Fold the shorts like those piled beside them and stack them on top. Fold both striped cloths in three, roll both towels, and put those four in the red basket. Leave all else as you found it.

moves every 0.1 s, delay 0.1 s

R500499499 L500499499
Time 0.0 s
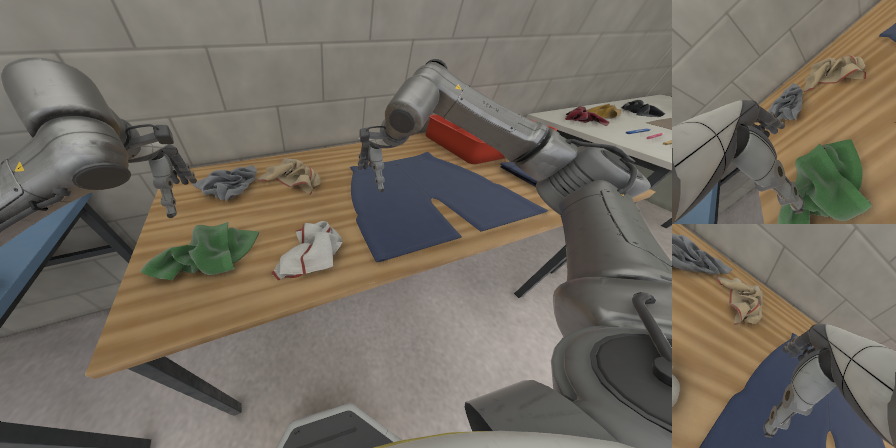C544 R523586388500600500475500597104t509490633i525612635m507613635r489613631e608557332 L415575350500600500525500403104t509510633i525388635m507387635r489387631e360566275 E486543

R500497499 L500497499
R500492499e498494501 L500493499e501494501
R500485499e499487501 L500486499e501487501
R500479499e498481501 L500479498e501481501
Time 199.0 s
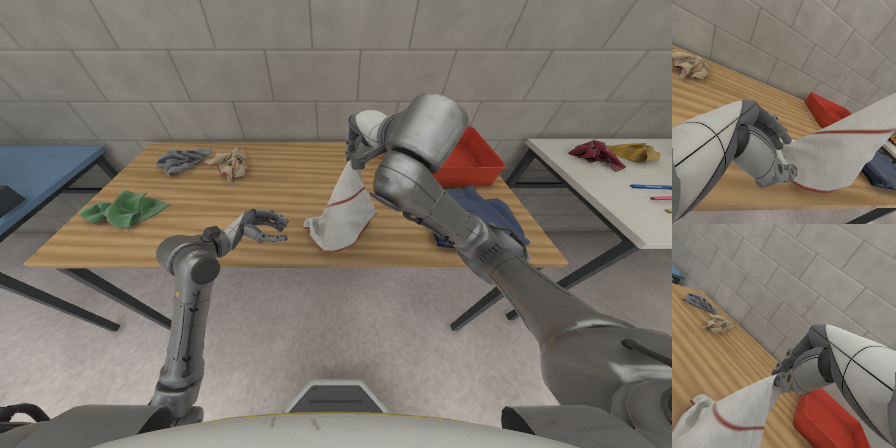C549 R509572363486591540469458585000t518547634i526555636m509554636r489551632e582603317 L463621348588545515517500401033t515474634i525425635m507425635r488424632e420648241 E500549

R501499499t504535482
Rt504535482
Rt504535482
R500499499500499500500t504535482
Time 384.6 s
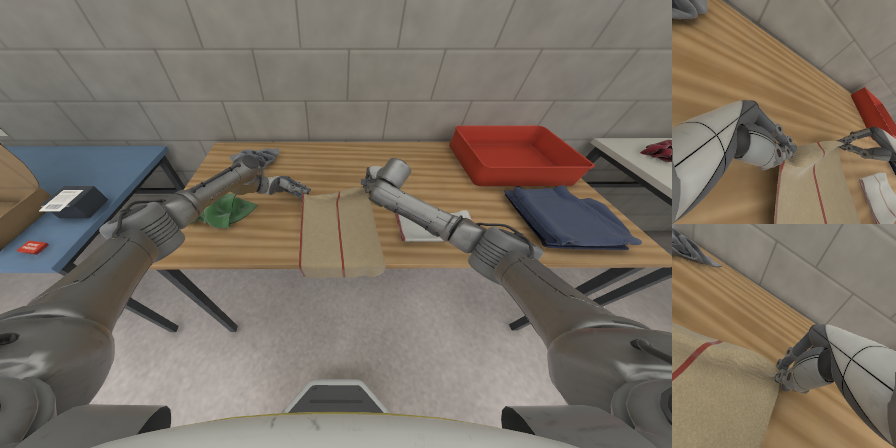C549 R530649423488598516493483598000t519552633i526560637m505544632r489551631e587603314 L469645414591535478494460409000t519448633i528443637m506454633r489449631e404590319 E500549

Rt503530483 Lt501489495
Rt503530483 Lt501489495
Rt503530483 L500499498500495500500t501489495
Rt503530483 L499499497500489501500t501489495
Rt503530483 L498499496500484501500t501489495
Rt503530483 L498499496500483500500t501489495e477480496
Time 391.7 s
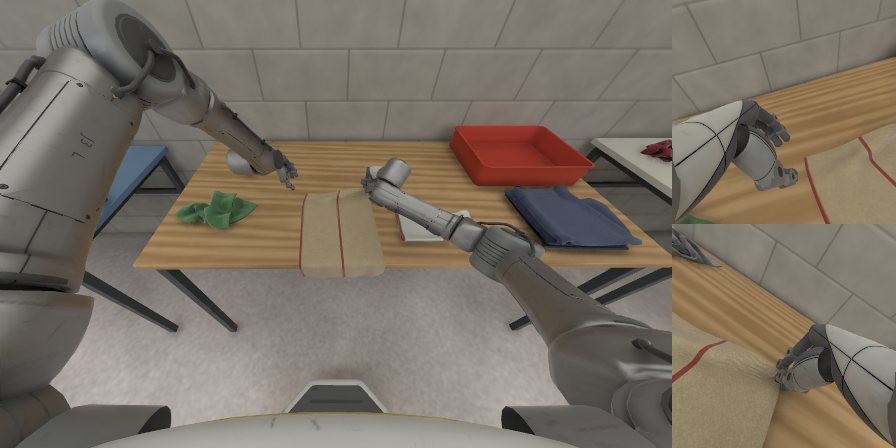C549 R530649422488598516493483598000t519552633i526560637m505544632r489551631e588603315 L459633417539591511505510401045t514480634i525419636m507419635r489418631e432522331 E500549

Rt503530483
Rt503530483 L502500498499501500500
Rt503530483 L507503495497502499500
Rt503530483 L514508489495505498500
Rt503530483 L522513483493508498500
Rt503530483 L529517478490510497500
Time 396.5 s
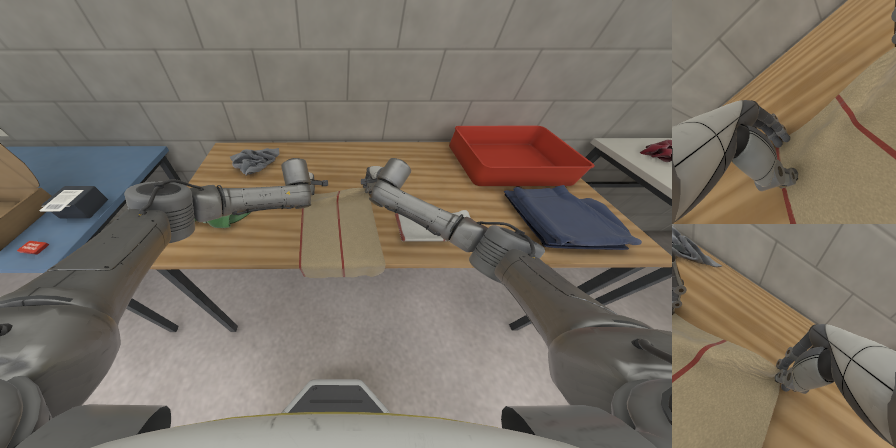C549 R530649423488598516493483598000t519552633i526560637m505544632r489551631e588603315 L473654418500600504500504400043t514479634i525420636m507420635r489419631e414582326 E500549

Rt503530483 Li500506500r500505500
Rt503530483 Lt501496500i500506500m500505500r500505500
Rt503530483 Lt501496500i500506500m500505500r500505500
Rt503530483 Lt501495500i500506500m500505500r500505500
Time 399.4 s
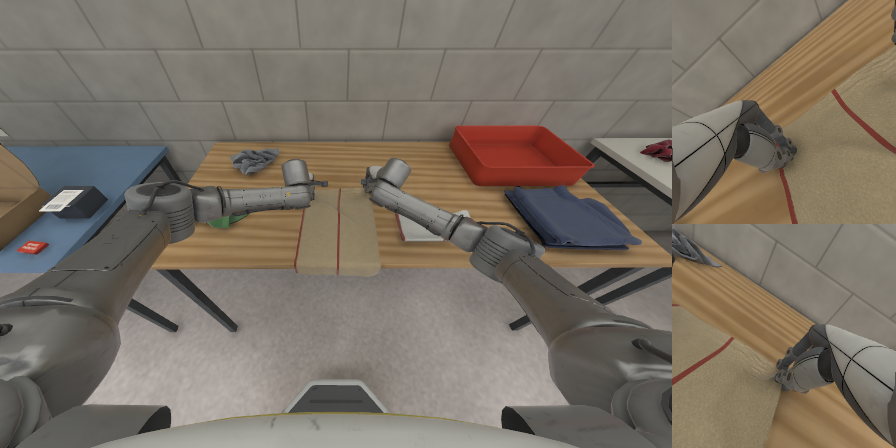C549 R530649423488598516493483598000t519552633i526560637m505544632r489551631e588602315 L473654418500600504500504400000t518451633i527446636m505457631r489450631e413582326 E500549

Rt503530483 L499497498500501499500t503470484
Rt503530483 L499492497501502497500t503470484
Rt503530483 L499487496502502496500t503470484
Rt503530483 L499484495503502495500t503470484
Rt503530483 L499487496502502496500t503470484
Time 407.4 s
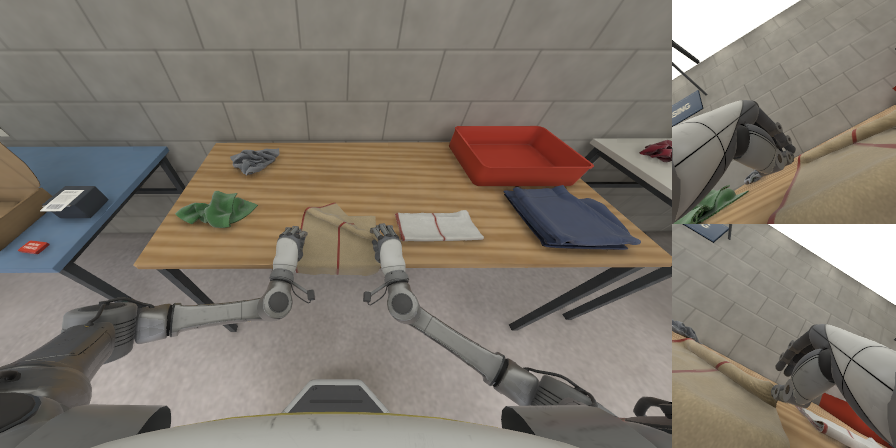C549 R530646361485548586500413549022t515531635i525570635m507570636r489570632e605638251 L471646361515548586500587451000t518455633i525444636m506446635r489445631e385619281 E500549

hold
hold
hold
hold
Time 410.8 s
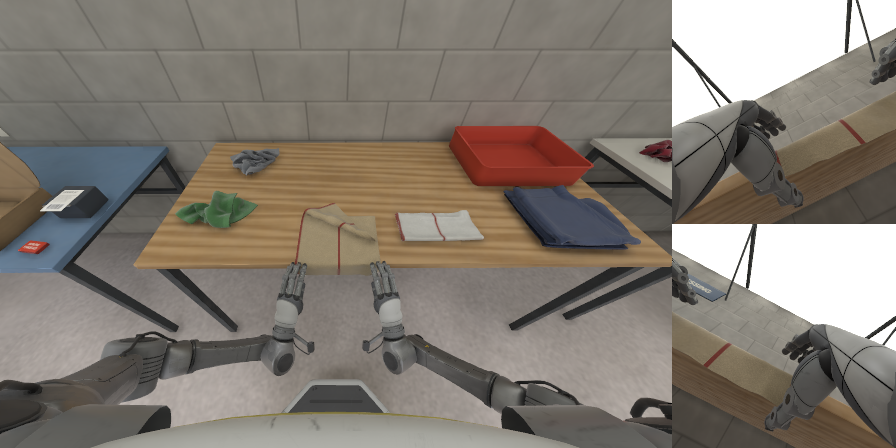C549 R529665338479507598498400507096t510495634i525608635m506607635r488608632e601640248 L472665336521507598499600493097t510505634i525392635m507393635r488392631e397634270 E500549

R500498521 L501497518
R500498522 L501498518
R500498520 L500498517
R500494513 L500493511
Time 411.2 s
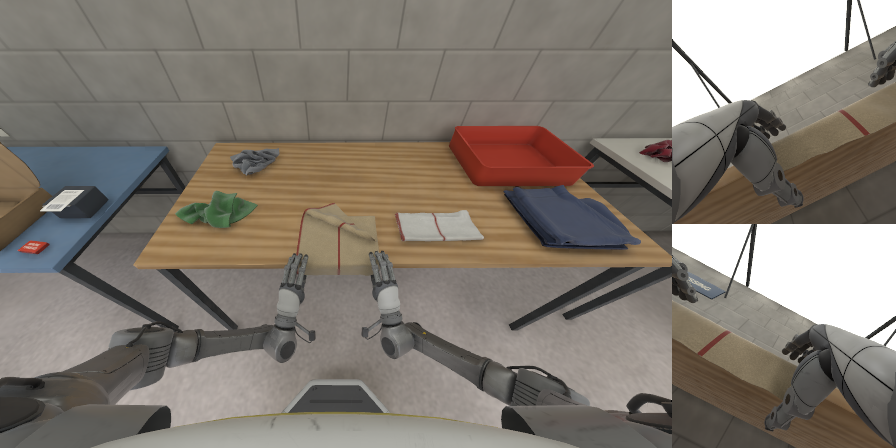C549 R529665347479507598498400507096t510495634i525608635m506607635r488608632e599640254 L473665344521507598499600493097t510505634i525392635m507393635r488392631e398633274 E500549

R500490504 L500488503
R500486499 L500486498
R500486498 L500486498
R500487499 L500487499
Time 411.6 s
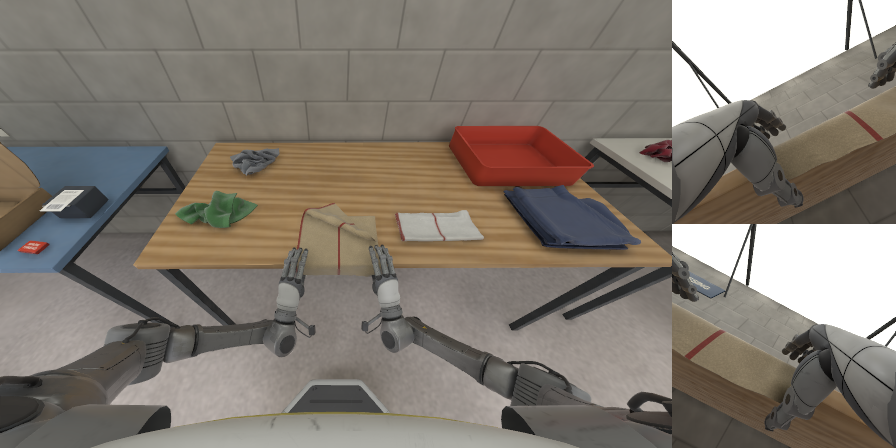C549 R529661349479507598498400507096t510495634i525608635m506607635r488608632e600639256 L473660346521507598499600493097t510505634i525392635m507393635r488392631e397631276 E500549

R500488499 L500488499
R500491495 L499491496
R500494490 L500494491
R500496487 L500496488
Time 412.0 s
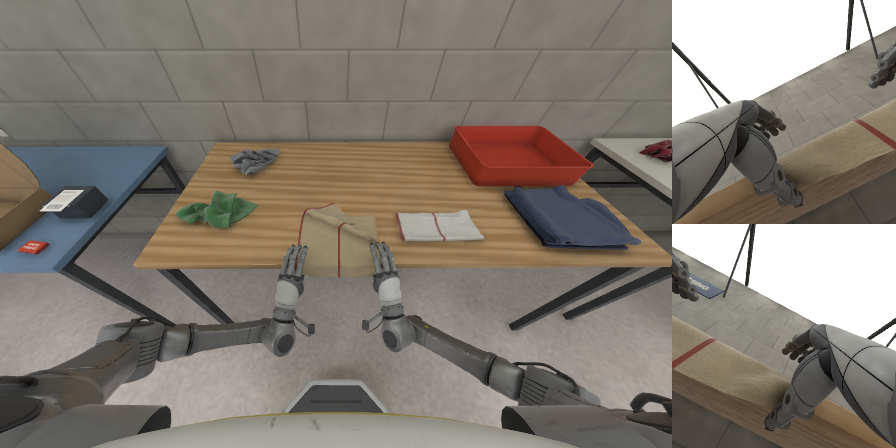C549 R529657348479508598498400507096t510495634i525608635m506607635r488608632e603638255 L473656345521507598499600493097t510505634i525392635m507393635r488392631e394629276 E500549

R500497487 L500497488
R500497488 L500497489
R500496489 L500496489
R500493490 L500493490
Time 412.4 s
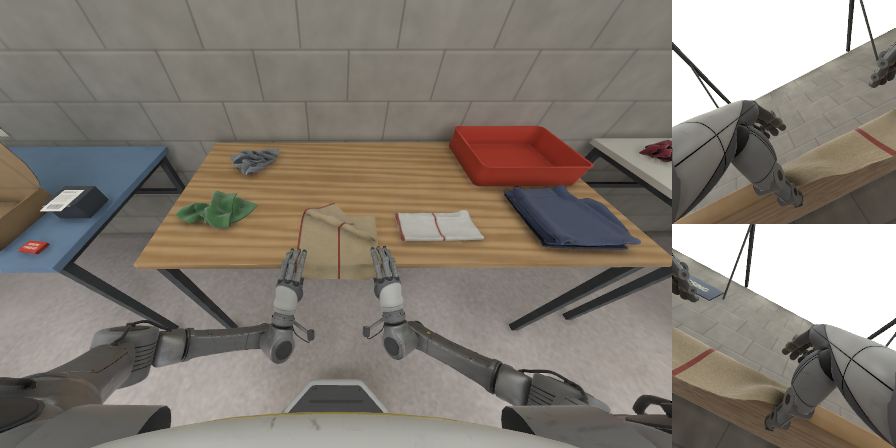C549 R529656343479507598498400507096t510495634i525608635m506607635r488608632e604638252 L473655341521507598499600493097t510505634i525392635m507393635r488392631e393630274 E500549

R500490490 L500491491
R500489491e504499491 L500489492
R500488492 L500489493
R500489494 L500490495
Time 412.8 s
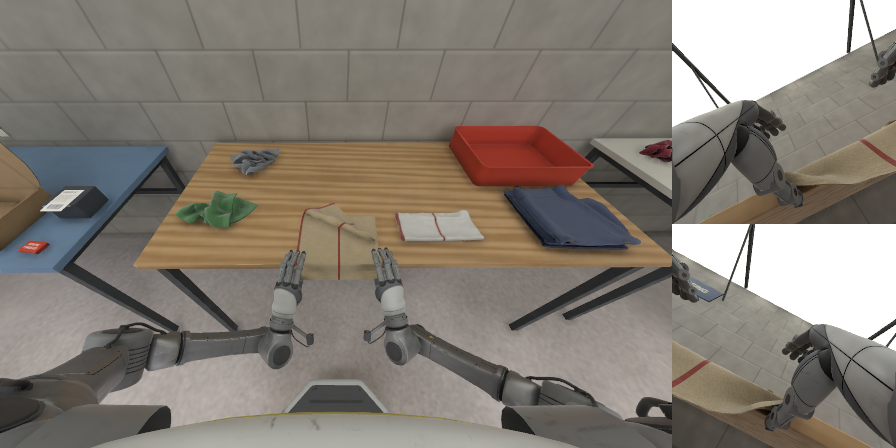C549 R529652340479507598498400507096t510495634i525608635m506607635r488608632e606637249 L473651337521507598499600493097t510505634i525392635m507393635r488392631e390629273 E500549

R500491497 L500491497
R500492498 L500492498
R500492498 L500492498
R500494498
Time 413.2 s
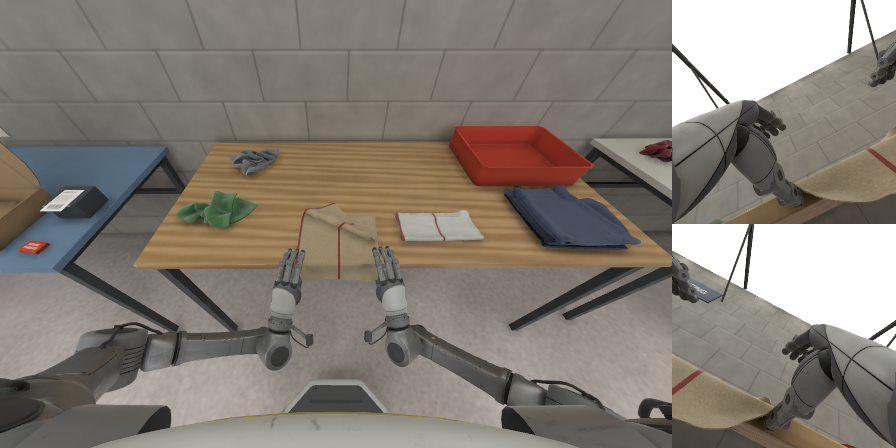C549 R529648338479507598498400507096t510495634i525608635m506607635r488608632e608637247 L473648336521507598499600493097t510505634i525392635m507393635r488392631e389628272 E500549

hold
hold
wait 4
R500500499t500502500i500499500m500498500 L500500499t500498500i500502500m500502500r500502500
R500501499t501505500i500495500m500495500r500497500 L500501499t501495500i500505500m500505500r500505500
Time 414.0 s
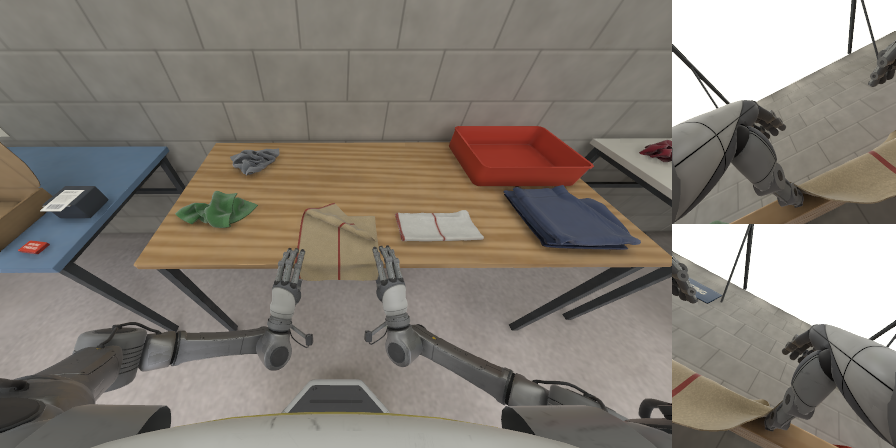C549 R529647338479507598498400507096t510495634i525608635m506607635r488608632e608636247 L473647336521507598499600493096t510505634i525392635m507393635r488392631e388627272 E500549

R500502498m500495500 L500502498t501495500i500505500m500505500r500505500
R501502498t501505500i500496500m500495500r500496500 L499502498t501495500i500505500m500505500r500505500
R501502498t501505500i500496500m500495500r500496500 L499502498t501494500i500505500m500505500r500505500
R501502498t501505500i500495500m500495500 L500502499t501494500i500505500m500505500r500505500
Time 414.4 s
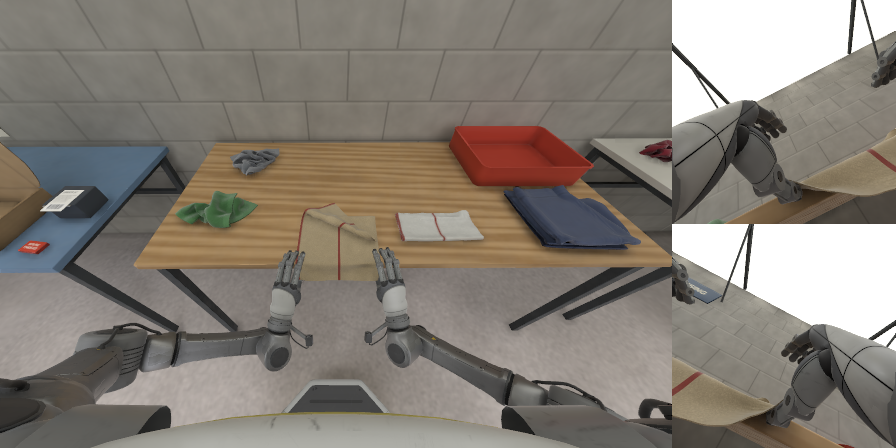C549 R529648338479507598498400507084t511501634i525602636m506601635r488604632e608636247 L473648336521507598499600493084t511499634i525399635m507399635r489398631e388628272 E500549

R500503498t501505500m500495500r500496500 L500503498t501494500i500505500m500505500r500505500
Rt501505500i500495500m500495500r500496500 L500503498t501494500i500505500m500505500r500505500
R500502499t501505500i500495500m500495500r500496500 L499502498t501495500i500505500m500505500r500505500
R500502498t501505500i500495500m500495500r500496500 L499502499t501495500i500505500m500505500r500505500
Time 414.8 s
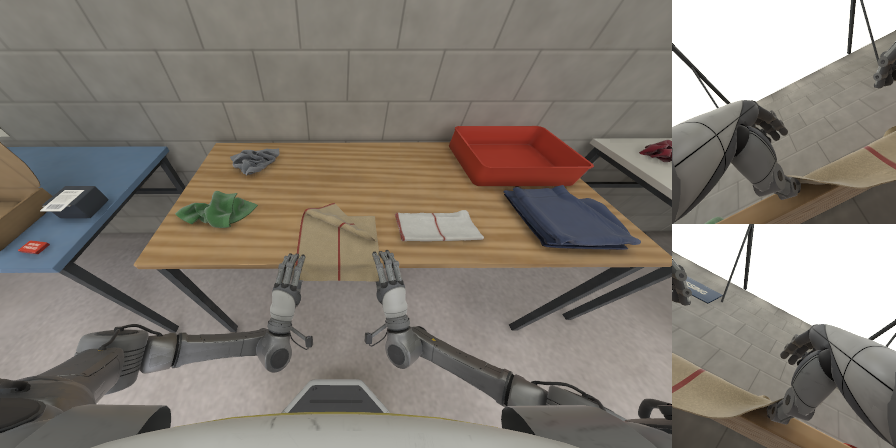C549 R529650338479507598498400507072t512507634i525596636m506595635r489599632e608637247 L473650336521507598499600493070t512491634i525406635m507405635r489405631e389628272 E500549

R500502498t501505500i500495500m500495500r500496500 L500502499t501495500i500505500m500505500r500505500
R501502498t501505500i500495500m500495500r500496500 L500502498t501495500i500505500m500505500r500505500
R501502498t501505500i500495500m500495500r500496500 L500502498t501496500i500505500m500505500r500505500
R501502498i500495500m500495500r500496500 L499502498t501496500i500505500m500505500r500505500
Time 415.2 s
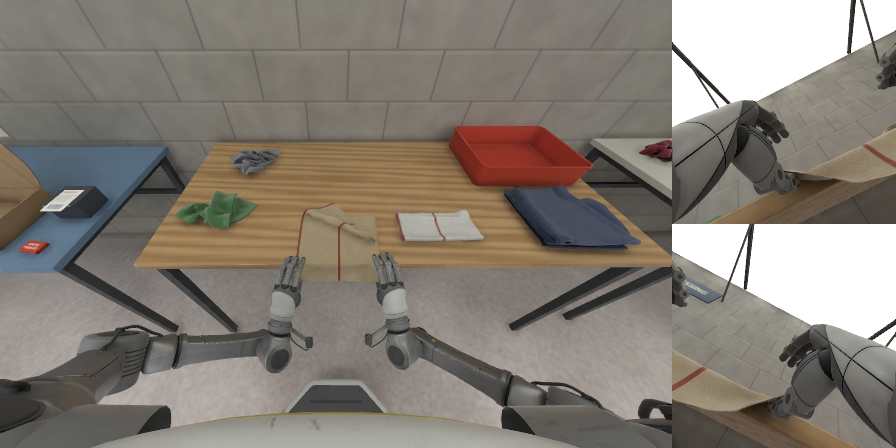C549 R530651337479507598498400507059t513513634i525589636m506589635r489594632e608637247 L472651335521507598499600493058t513485634i525412635m507411635r489411631e389629271 E500549

R500502499t501504500i500495500m500495500r500496500 L499502499t501496500i500505500m500505500r500505500
R500502499i500495500m500495500r500495500 L499502499i500505500m500505500r500505500
R500502498t501504500i500495500m500495500r500495500 L500502498t500497501i500505500m500505500r500505500
R500502498i500495500m501495500r500495500 L500502498t500497501i500505500m500505500r500505500
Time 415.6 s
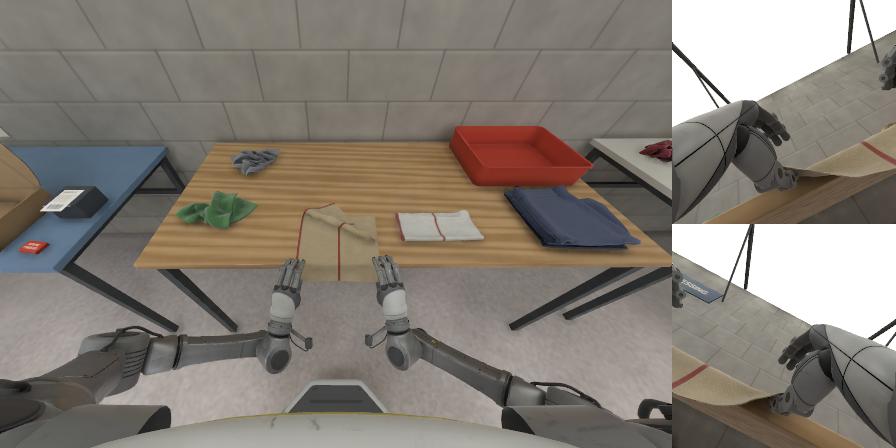C549 R530652337479507598498400507049t513518634i525583636m506582635r489589632e608637247 L472652335521507598499600493047t513481634i525418635m507418635r489417631e389629271 E500549

R501502498t500503500i500495500m501495500r500495500 L500502498t501497500i500505500m500505500r500505500e502500503
R501502498t500503500i500495500m500495500r500495500 L500502499t501495500i500505500m500505500r500505500
R500502498t500503500i500495500m500495500r500494500 L500502499t501495500i500505500m500505500r500505500
R500502498t500503500i500495500m500495500r500494500 L499502498i500505500m500505500r500505500
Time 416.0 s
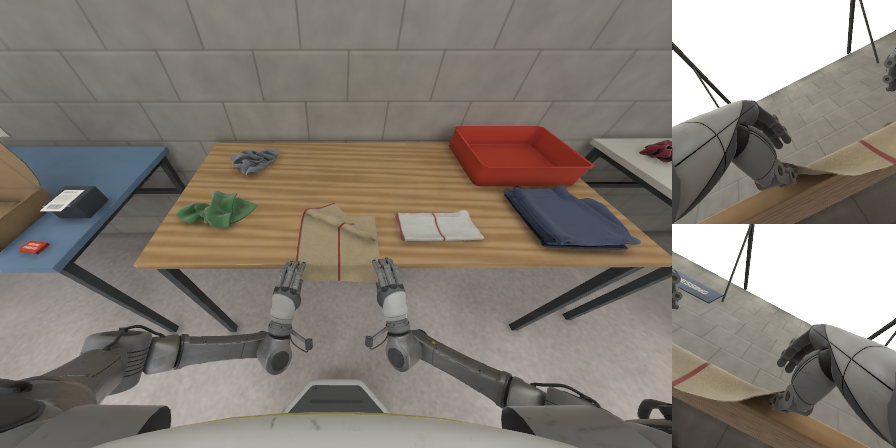C549 R530653336479507598498400507039t514521634i525577636m507576635r489582632e607637246 L472653335521507598499600493037t514477634i525424635m506424635r489424631e390629272 E500549

R500502498t500503500i500494500m500495500r500494500 L499502498t501496500i500505500m500505500r500505500
R500502498t500503500i500494500m500495500r500494500 L499502498t501495500i500505500m500505500r500505500
R500502498t501503500i500494500m500495500r500494500 L500503498t501495500i500505500m500505500r500505500
R500502498t501504500i500494500m500495500r500494500 L500502498t501495500i500505500m500505500r500505500
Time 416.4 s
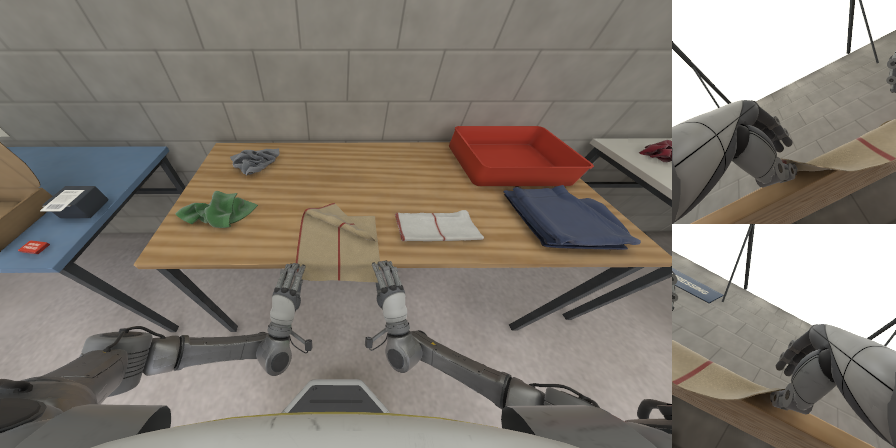C549 R530654336479507598498400507029t514525634i525570636m507570635r489575632e607637246 L472654334521507598499600493025t515471634i525431635m506430635r489430631e390630271 E500549

R500502498i500494500m500495500r500494500 L500502498t501495500i500505500m500505500r500505500
R501502499t501504501i500494500m500495500r500494500 L500502499t501495500i500505500m500505500r500505500
R501502499t501504501i500494500m500495500r500494500 L500502499t501495500i500506500m500505500r500505500
R500502498t501504500i500494500m500495500r500494500 L499502499t501495500i500506500m500505500r500505500
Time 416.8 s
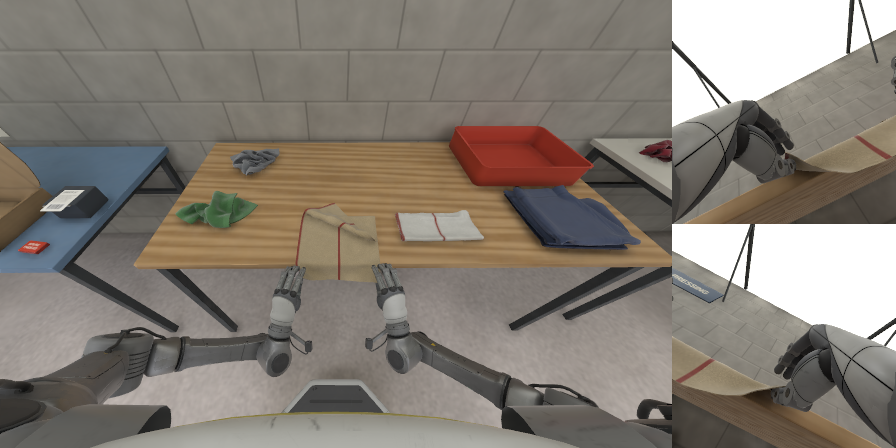C549 R530655336479507598498400507018t515529634i525562636m507563635r489567632e607637246 L472656334521507598499600493013t516465634i525437636m506437635r489436631e391630271 E500549

R500502498t501506500i500494500m500495500r500494499 L499502498t501495500i500506500m500505500r500505500
R500502498t501506500i500493500m500495500r500494499 L500502498t501495500i500506500m500505500r500505500
Rt501505500i500493499m500495500r500494500 Lt501495500i500506499m500505500r500505500
R500500499t501506500m500495500 Lt501495500i499506499m500505500r500505500
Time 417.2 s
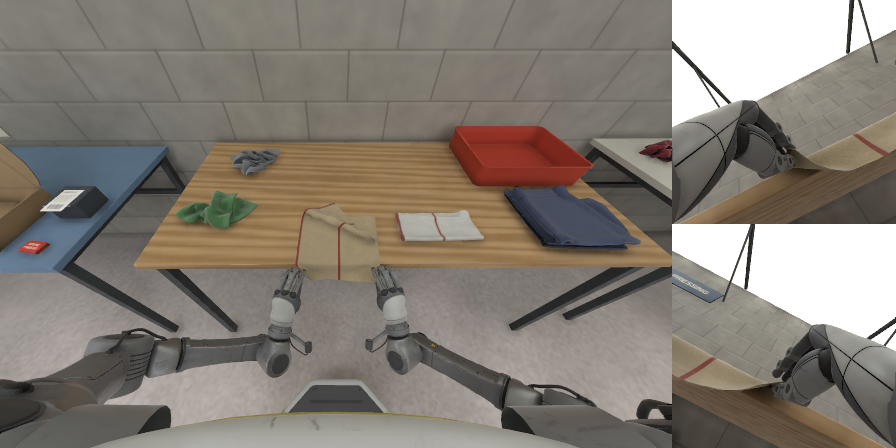C549 R530657335479507598498400507005t516535635i525555636m507557635r489560631e606638246 L472657334521507598499600493000t517460634i525444636m506443636r489442631e391630270 E500549

Rt501506500m500495500r500495500 Lt501495500m500506500r500505500
Rt501506500m500496500r500494500 Lt501494500i499504499r500504500
Rt501507500 Lt501493500
Rt501508499 Lt501493499i499503499
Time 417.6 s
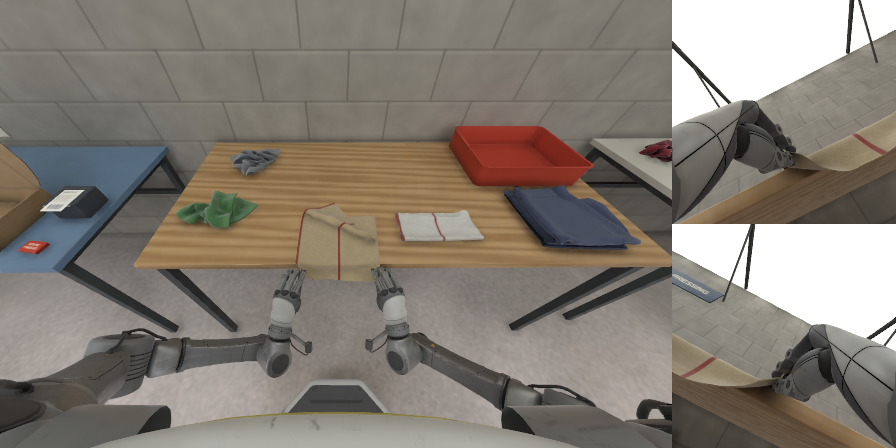C549 R530657335479507598498400507000t517539635i526553635m507553636r489553632e606638246 L472657334521507598499600493000t517458636i526445636m507448636r489448632e391630270 E500549

Rt501506499i499499500 Lt502481493i497511496m499505497
Rt502518494i497491497m499494497 Lt504468485i495518492m499509494
Rt504531487i495484493m499490495 Lt505460479i494522489m499511493
Rt505540480i494479490m499487493 Lt505462480
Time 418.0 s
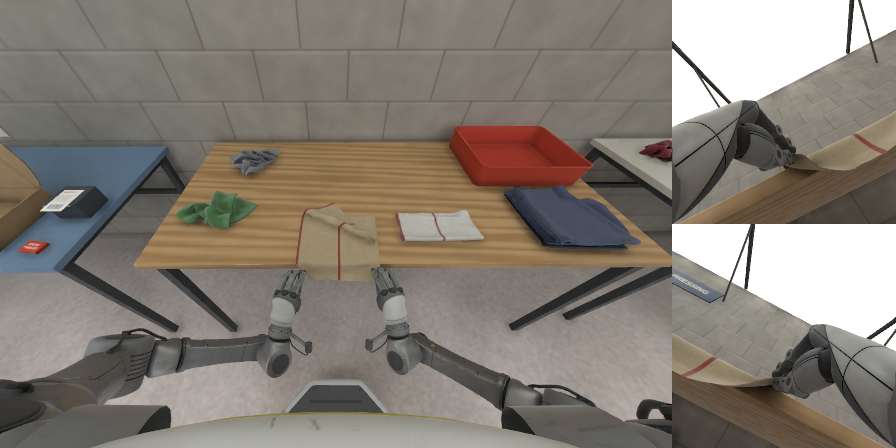C549 R530657335479507598498400507000t517540636i525553635m507553636r489551632e606638246 L472657334521507598499600493000t517455635i525445636m506450634r489449632e391630270 E500549

Rt505539480 Lt505463481i494523489
Rt505539480 Lt505464481
Rt505538481m502491494 Lt505464481
Rt505538481 Lt505464481
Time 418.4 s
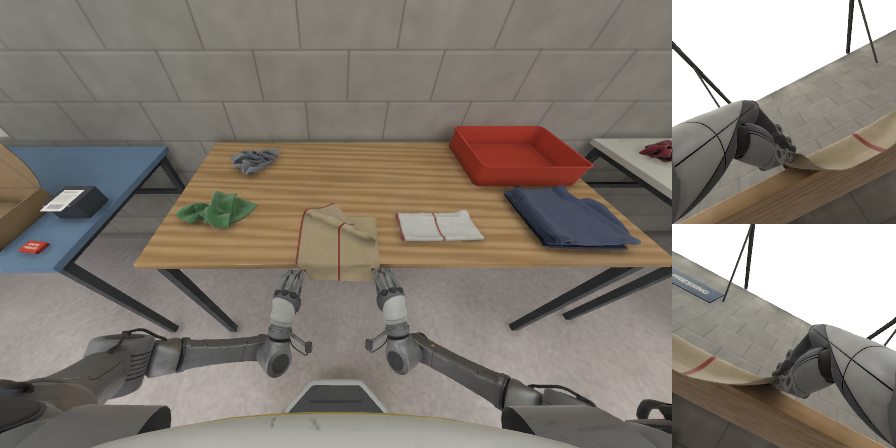C549 R530657335479507598498400507000t517542635i525553635m503549635r489550631e606638246 L472657334521507598499600493000t518454635i526444636m506452634r489449632e391630270 E500549

Rt505538481 Lt505464481
Rt505538481 Lt505464481
Rt505537481 Lt505464481
R500496500499500501500t505537481 L500496500499500500500t505464481
R500490504496500501500t505537481 L500489503496500500500t505464481
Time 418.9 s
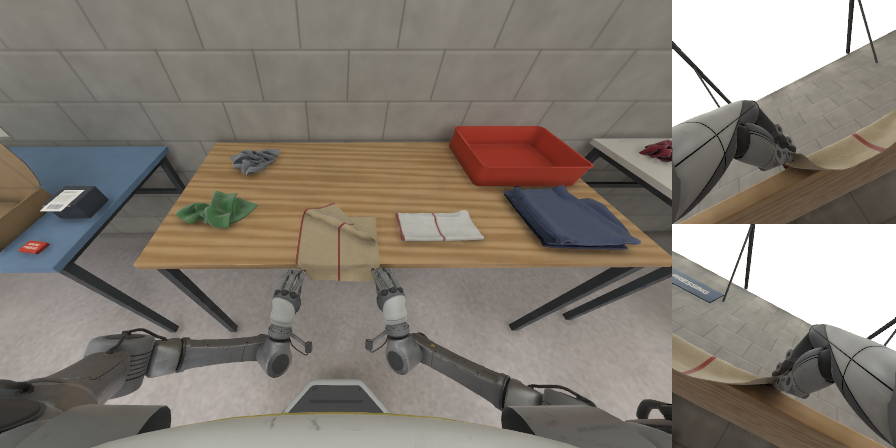C549 R530657335479507598498400507000t517542635i525553635m508550635r489551632e606638246 L472657334521507598499600493000t518453635i526444636m506452634r489449632e391630270 E500549

R501484506493500501500t505537481 L499482506493500500500t505464481
R501482508492500501500t505537481 L499480507492500499500t505465481
R501482508492500501500t505537481 L499480506492500499500t505465481
R501482508492499500500t505537481 L499481506492500499500t505465481
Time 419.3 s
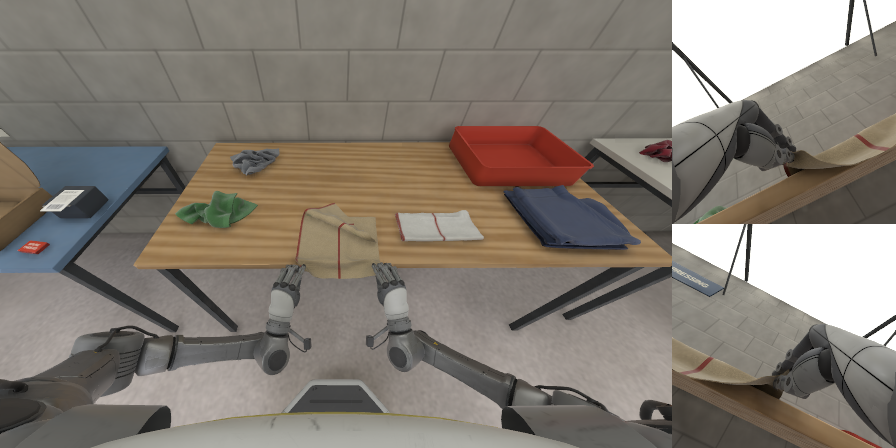C549 R530652338479515597500401515000t517542635i525553635m508550635r489551632e609636245 L471651336521515597499599485000t518453635i526444636m506452633r489449632e387627271 E500549

R501481508491499500500t505537481 L499478507491501499500t504465481
R501478509489499501500t505537481 L499475509489502499500t504465481e484483507
R501476510487498501500t505537481 L499472510488503499500t504465482e482480509
R501475509487497501500t505537481 L499471510487503499500t504465482e483479508
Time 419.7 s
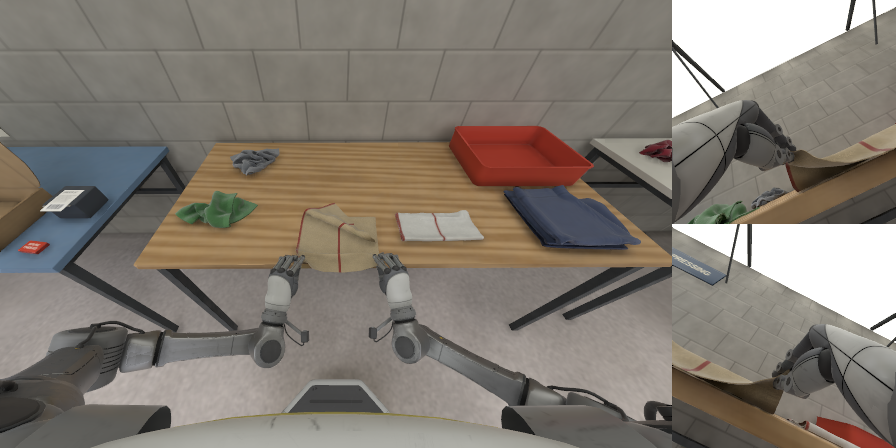C549 R531645342478528593500404529000t517543635i525553635m508550635r489551632e613634244 L471643339522528593500596471000t518453634i526444636m506453633r489449631e381622272 E500549

R502475509487497501500t505537481 L498471510487503499500t504465482e484480507
R502475510487497502500t505537481 L498471510487503499500t504465482e485479508
R501479508489498501500t505537481 L499476507490502499500t504465482
R501487504495499501500t505537481 L500486503495501500500t504465482
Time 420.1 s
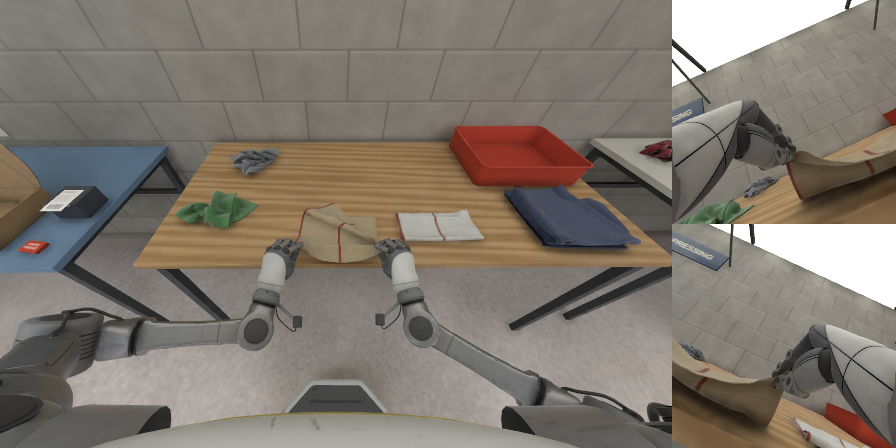C549 R531636346473546585500412547000t517543635i525553635m508551635r489551632e616632242 L471632344527545585500588453000t518452634i526444636m506453633r489449631e374613275 E500549

Rt505537482 Lt504466482
Rt505537482 Lt504466482
Rt505537482 Lt504466482
Rt505537482 Lt504466482
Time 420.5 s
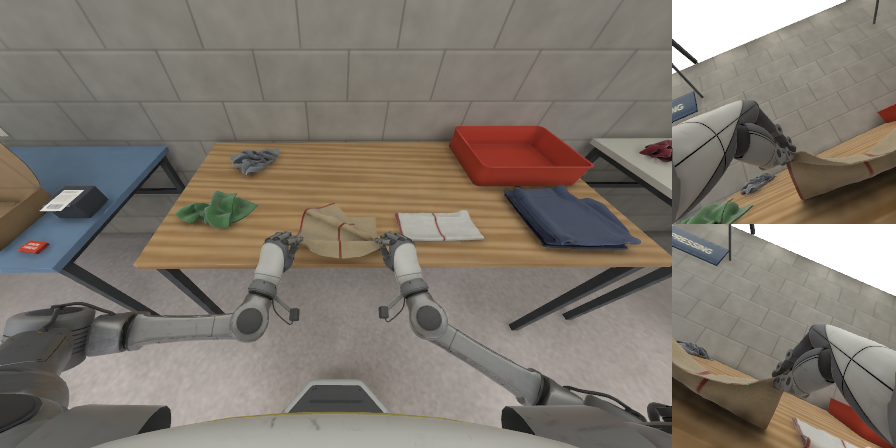C549 R531633347472549582500414551000t517543635i525554636m508551636r489551632e616631242 L471629344527549583499586449000t518452634i526444636m506454633r489449631e372611276 E500549

Rt505536481 Lt504466482
Rt505536481 Lt504466482
R500493501497499500500t505536481 L499493502497501500500t504466482
R501480506492498499500t505536482 L499481507492502500500t504466482
R502469510489497499500t505536482 L498470511488503501500t504466482e489475514
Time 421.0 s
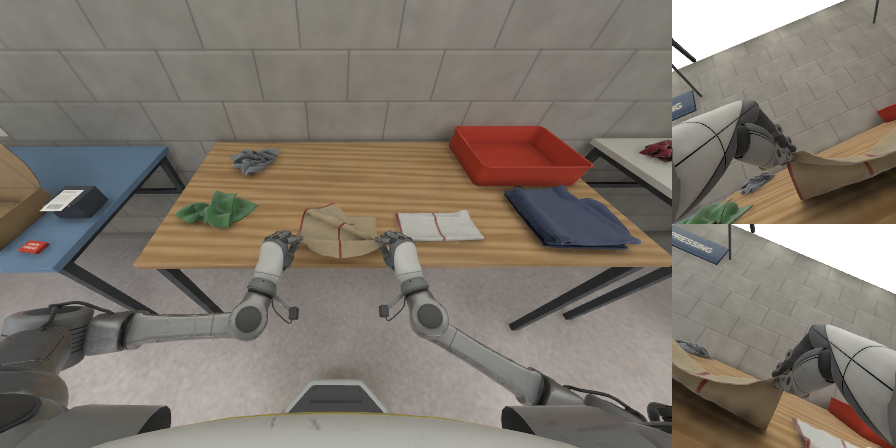C549 R531631347472552581499416554000t517543635i525554636m508551636r489551632e616631243 L471628345528551581499585447000t518452634i526444636m506454633r489449631e372610276 E500549

R502466511487497499500t505536482 L499466512487503501500t504466482e489469519
R501466511487497499500t505536482 L499465513487503501500t504466482
R501466511487496499500t505536482 L499465513487503501500t504466482
R501466510486496499500t505536482e519463549 L498465512487504501500t504466482e491461520
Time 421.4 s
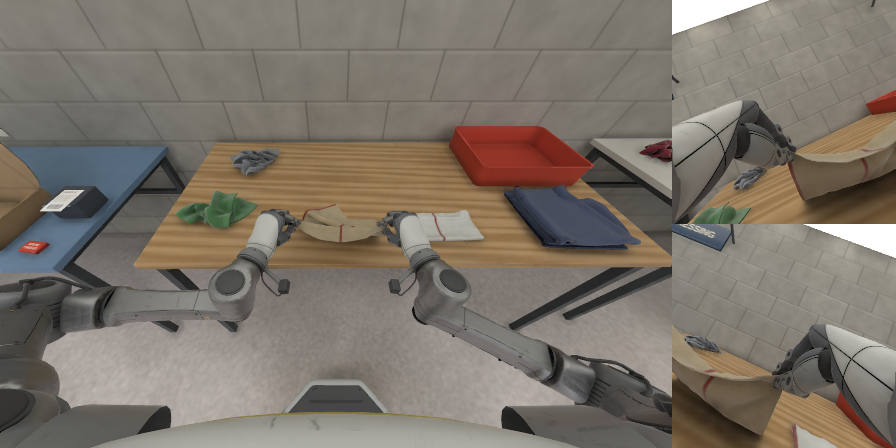C549 R532618352469566569495427568000t517543635i525554636m508551636r489551632e622625255 L470615350531566569495573432000t518452634i526443636m506454633r489449631e368599283 E500549

R502466510486497498500t505536482e518457550 L498465512487504501500t504466482m500505497e492455520
R501464510486497498500t505536482e516453548 L499463512487504501500t504466482e493451519
R501459509486496499500t505536482e515446546 L499458511486504501500t504466482e493445518
R501456507486495499500t505536482 L499455509486504502500t504467482e493438515
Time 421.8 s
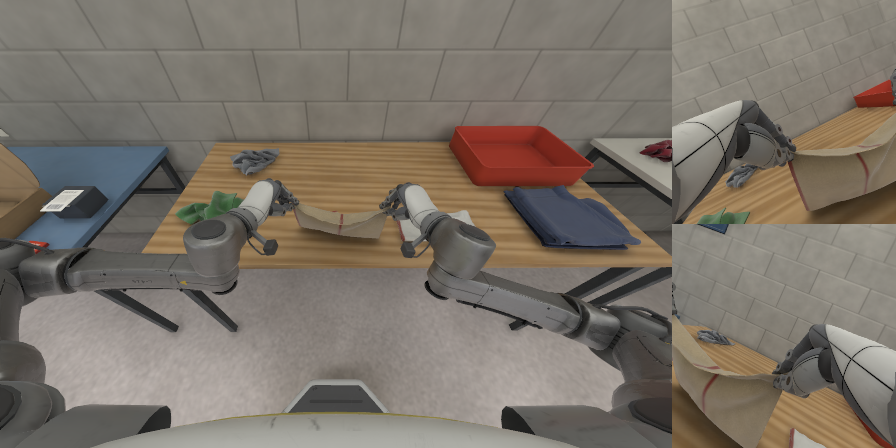C549 R532605356467578553490441580000t517544635i525554636m508551636r489551632e629608274 L470601355534578553490559420000t518451634i527443637m505455632r489449631e364581290 E500549

R501454507485495499500t505536482 L499453508486505502500t504467482
R501454507485495499500t505536482 L499453508486505501500t504467482
R501455506485495499500t505536482 L499454509485505501500t504467482
R501456504486495499500t505536482 L499455506486505501500t504467482
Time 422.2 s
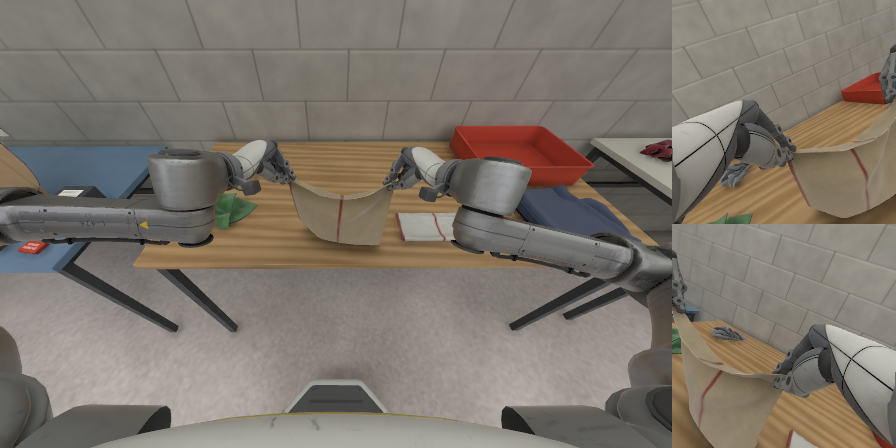C549 R532587359465588533483459590000t517544635i525554636m508551636r489551632e634583289 L470583358535588534483541410000t518451634i527443637m505456631r489449631e362556294 E500549

R501458500488495499500t505536482 L499457501488504500500t504467482
R500460496489495500500t505536482 L499459496490504500500t504467482e502454492
R500460494490495500500t505536482 L499461494490504500500t504467482e503459492
R500460494490495500500t505536482 L499461494490505500500t504467482
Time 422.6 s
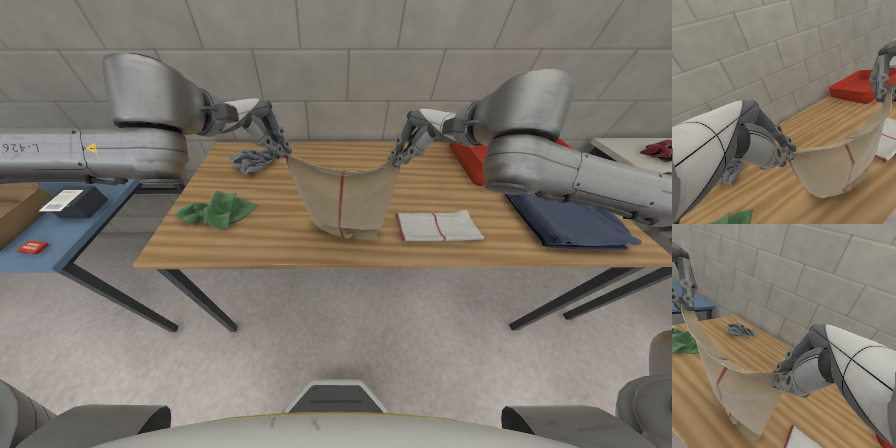C549 R532570358464592515476475594000t517544635i525554636m508552636r489551632e636561294 L469566358536592516476526406000t518451634i527443637m505456631r489449631e362534292 E500549

R500461494490496500500t505536481 L500461495490505500500t504467482
R500469495492497501500t505536481 L500468496492504500500t504467482
R500483497495498501500t505536481 L500482497495502500500t504468482
R500495498t505536482 Lt504468482
